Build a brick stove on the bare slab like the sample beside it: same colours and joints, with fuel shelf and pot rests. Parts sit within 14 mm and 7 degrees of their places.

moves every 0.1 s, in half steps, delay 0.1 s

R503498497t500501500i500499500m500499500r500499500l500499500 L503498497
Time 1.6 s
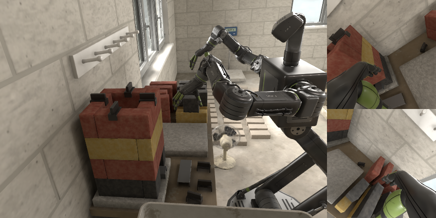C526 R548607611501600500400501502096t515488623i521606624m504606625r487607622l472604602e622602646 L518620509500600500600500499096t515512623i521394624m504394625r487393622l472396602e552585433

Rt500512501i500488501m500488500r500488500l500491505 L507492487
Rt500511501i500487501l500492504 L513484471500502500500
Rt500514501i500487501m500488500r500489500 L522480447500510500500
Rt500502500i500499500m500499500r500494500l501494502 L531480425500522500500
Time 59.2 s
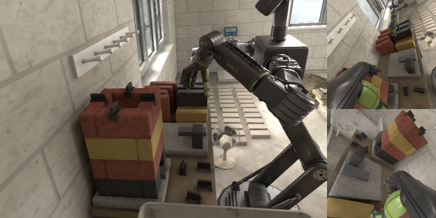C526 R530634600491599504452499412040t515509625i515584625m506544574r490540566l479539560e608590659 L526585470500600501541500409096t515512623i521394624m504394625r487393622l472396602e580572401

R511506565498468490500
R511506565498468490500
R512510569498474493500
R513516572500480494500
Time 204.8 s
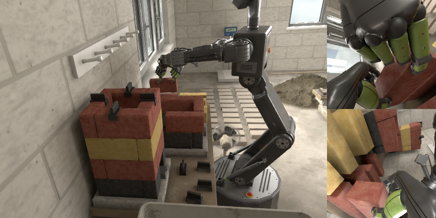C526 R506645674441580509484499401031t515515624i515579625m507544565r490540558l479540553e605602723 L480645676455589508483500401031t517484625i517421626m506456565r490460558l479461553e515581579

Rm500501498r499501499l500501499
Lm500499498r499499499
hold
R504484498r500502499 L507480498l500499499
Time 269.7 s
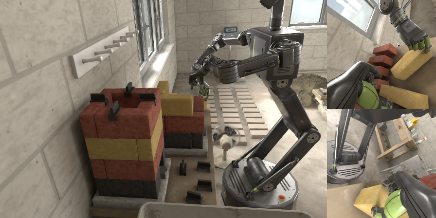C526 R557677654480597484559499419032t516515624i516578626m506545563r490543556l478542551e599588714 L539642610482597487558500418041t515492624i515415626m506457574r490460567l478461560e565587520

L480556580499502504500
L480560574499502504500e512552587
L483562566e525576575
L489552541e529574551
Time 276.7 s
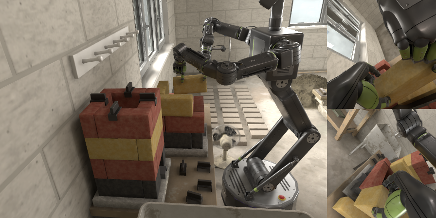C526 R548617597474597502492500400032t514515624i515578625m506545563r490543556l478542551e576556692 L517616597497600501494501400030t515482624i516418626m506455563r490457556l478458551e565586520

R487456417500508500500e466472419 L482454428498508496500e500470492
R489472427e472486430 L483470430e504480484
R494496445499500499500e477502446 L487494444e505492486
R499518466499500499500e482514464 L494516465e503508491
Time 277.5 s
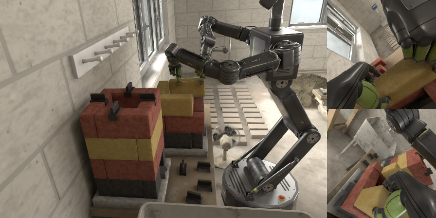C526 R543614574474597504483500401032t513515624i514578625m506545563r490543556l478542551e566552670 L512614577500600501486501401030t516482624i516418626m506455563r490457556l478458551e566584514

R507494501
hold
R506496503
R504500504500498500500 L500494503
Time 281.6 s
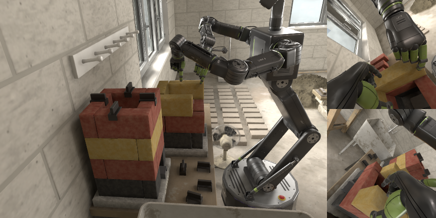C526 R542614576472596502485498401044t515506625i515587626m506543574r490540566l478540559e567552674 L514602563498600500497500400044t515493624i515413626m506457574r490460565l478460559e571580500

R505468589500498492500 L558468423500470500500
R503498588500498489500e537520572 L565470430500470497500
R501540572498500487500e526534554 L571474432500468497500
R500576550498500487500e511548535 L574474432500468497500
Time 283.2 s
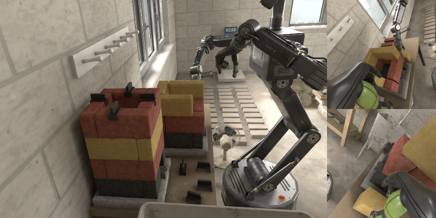C526 R543666602501600500487500401044t515506625i515587626m506543574r490540566l479539560e572586689 L563585513500600500561500421044t515493624i515413626m506457574r490460566l479461559e630574458

hold
hold
hold
L502498504
L502498507
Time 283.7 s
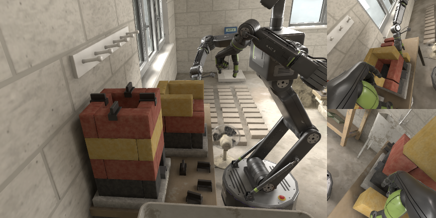C526 R543666602500600500487500401044t515506625i515587626m506543574r490540566l479539560e572587688 L564584513500600500561500420044t515493624i515413626m506457574r490460566l479461559e630574458

L502498507
hold
hold
R501510501
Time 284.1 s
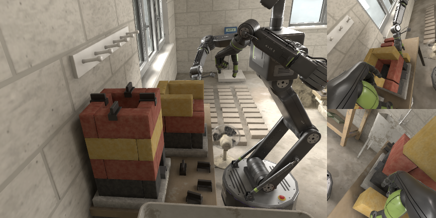C526 R543666602500600500487500401044t515506625i515587626m506543574r490540566l479539560e572587688 L563585514500600500561499420044t515493624i515413626m506457574r490460566l479461559e629574458

R501526499e495510490
R500540497
R500544500
R501538501499502501500
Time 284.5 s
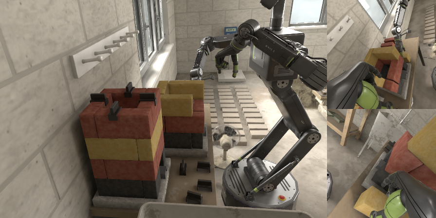C526 R543671602500600500488500401044t515506625i515587626m506543574r490540566l479539560e571589687 L563585514500600500561499421044t515493624i515413626m506457574r490460566l479461559e629574458

R501528501
R501514501
hold
hold
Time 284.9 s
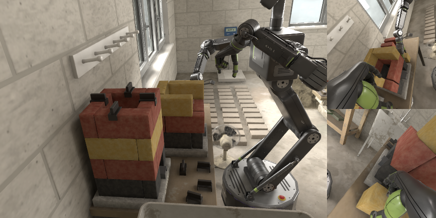C526 R543678601500600500487500401044t515506625i515587626m506543574r490540566l479539560e572593685 L563585514500600500561499420044t515493624i515413626m506457574r490460566l479461559e629574458

hold
Rt500504500i500496500
hold
Ri500496500
Rt500503500i500496500
Rt500503500i500496500
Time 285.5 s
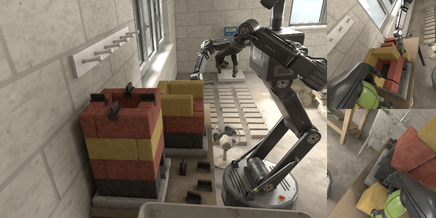C526 R542678601500600500487500401038t515510625i515583626m506543574r490540566l479539560e572593685 L563585514500600500561500421044t515493624i515413626m506457574r490460566l479461559e629574458

Rt500503500i500496500
Rt500503500i500495500
Rt500499500i500499500
Rt501510499i501489498m500500499r500500499l500500499
Rt502522497i503478496m500500497r500500497l500500497
Rt503531493i504470492
Rm500500497r500500497l501500497
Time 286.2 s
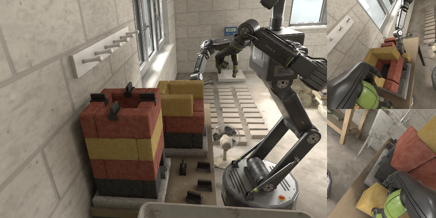C526 R542678601500600500487500401032t515514624i515578625m506543572r490540564l479539558e572593685 L563585514500600500561499421044t515493624i515413626m506457574r490460566l479461559e629574458

R503496503t502531493i503469492m500500497r500500497l501501497
R503490503m500500497
R506488503501498501500m500500497r500500497l500500498
R507486504502496504500i504468491m500500497r500500497l500500498
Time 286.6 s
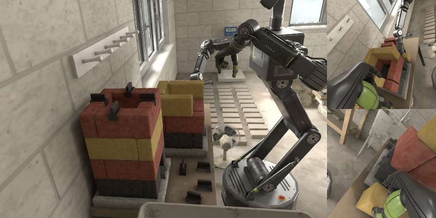C526 R543678602500600500487500401031t515515624i515578625m506543568r491540561l479540555e572593685 L563585514500600500561499420044t515493624i515413626m506457574r490460566l479461559e629574458

R509486508500494508500
R512486514499492513500m500500497r499501498l500501498
R512488517501488514500
R512488517501486514500
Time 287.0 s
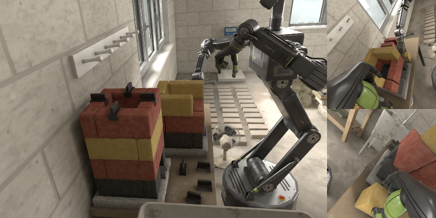C526 R544678604493600500492500400031t515514625i517578626m506543565r490541558l479540553e573592688 L563585514500600500561499420044t515493624i515413626m506457574r490460566l479461559e629574458

R512488517499486513500t503531492i502469491m500501498r500501499l500501499
R513488518499488513500e508486515
R513488521499486513500e509486517
R513488521499486513500m500501500r500501499
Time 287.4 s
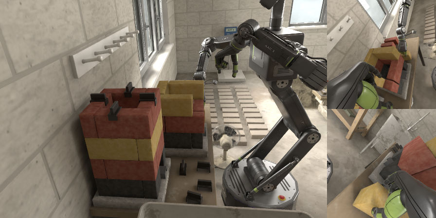C526 R545677608483599499502500400032t515514625i516578625m506544563r490542557l478542552e575591691 L563585514500600500561499420044t515493624i515413626m506457574r490460566l479461559e630574458

R512490522499486513500
R514482524499486513500
R512482525499486513500
R512488525498486511500
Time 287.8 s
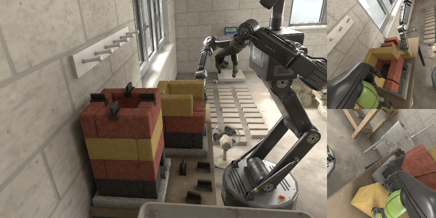C526 R547676613475597497513500401032t515514625i516578625m506545563r490542556l478542551e578590696 L563585514500600500561499421044t515493624i515413626m506457574r490460566l479461559e630574458

R514492526499486510500
R512490528499484510500
R511490529496484510500
R512490531496484510500
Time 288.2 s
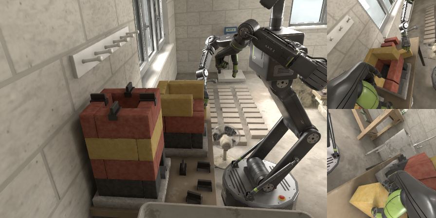C526 R548677618469595493523500403032t515514625i516578625m506545563r490542556l478542551e583590701 L563585514500600500561499421044t515493624i515413626m506457574r490460566l479461559e630574458

R512490531497484509500
R512490531497484509500
R513490534497484509500
R514490535497484506500
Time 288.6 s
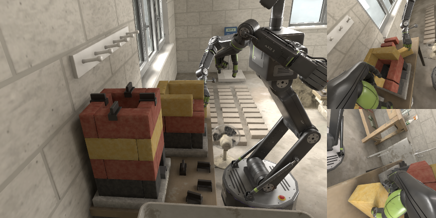C526 R550676624464592486537500407032t515514625i516578625m506545563r490542556l478542551e589592706 L563585514500600500561499421044t515493624i515413626m506457574r490460566l479461559e630574458

R513490536497484506500
R514490538497482506500
R513490539497482506500
R514492541497484503500
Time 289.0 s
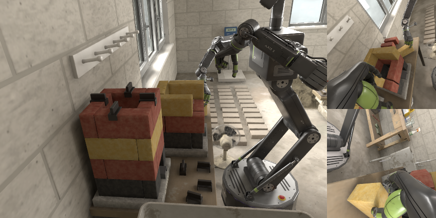C526 R552676632462590479549500413032t516514625i516578625m506545563r490542556l478542551e596594711 L563585514500600500561499421044t515493624i515413626m506457574r490460566l479461559e630574458

R513490542499484501500
R513490542499484501500
R511492535499486501500e510496507
R510498528500490500500e503496503
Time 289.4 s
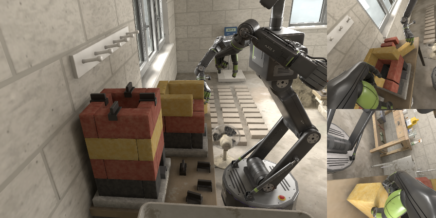C526 R554676640464589473559500419032t516514625i516578625m506545563r490542556l478542551e601594713 L563585514500600500561499420044t515493624i515413626m506457574r490460566l479461559e630574458

R508498518500494500500e500498500
R506494511e500498500
hold
hold
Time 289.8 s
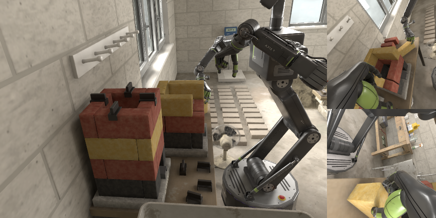C526 R554677642465589471563500422032t516515624i516578625m506545563r490542556l478542551e601593714 L563584514500600500561499420044t515493624i515413626m506457574r490460566l479461559e630574458

hold
L499504521t500497500i500501500
L497514544t500492500i501506500m500500498r500500499l500500499
L495524567499500501500t500498500i500501500m500499500r500499500l500499500
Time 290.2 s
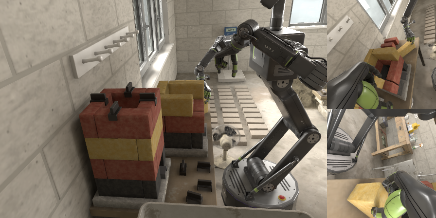C526 R555677643465589471563500422032t516515624i516578626m506545563r490542556l478542551e601593714 L563585517500600500561500421042t515492624i515413626m506457574r490460566l479461559e628574458

L493530587t500493500i500507500m500500498r500500499l500500499
L492534597499500504500t500504500i500498500m500500501r500500501l500500501
L492534599497500506500e429506524
L494534601496500507500e418508536
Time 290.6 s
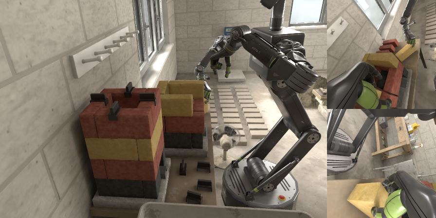C526 R555677643465589471563499422032t516515624i516578626m506545563r490542556l478542551e602593714 L561593536498600498561499421037t515489624i515417626m506457573r490460566l479461559e617577461

L492534599496500507500e412510544
L492536599497500506500
L492536599497500506500
L494536598497498506500
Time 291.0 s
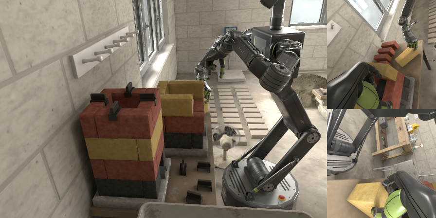C526 R555677643465589471563499422032t516515624i517578626m506545563r490542556l478542551e602593714 L558601558494600495561499421041t515492624i515415626m506457574r490460566l479461560e598579471

L492536597497498506500
L491538595497500506500
L489542594495500506500
L486544591496500507500
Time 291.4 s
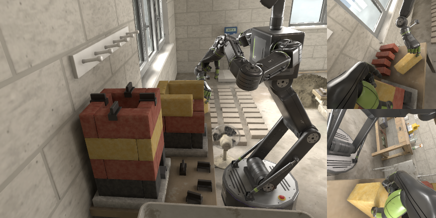C526 R555677643465589471563499422032t516515624i517578626m506545563r490542556l478542551e602593714 L556610579490599492562499421041t515492624i515414626m506457574r490460566l479461560e580583488

L482546590497500506500e454518591
R497492497 L480552586497500506500e464520586
L477556580497500506500
L472560575497500506500
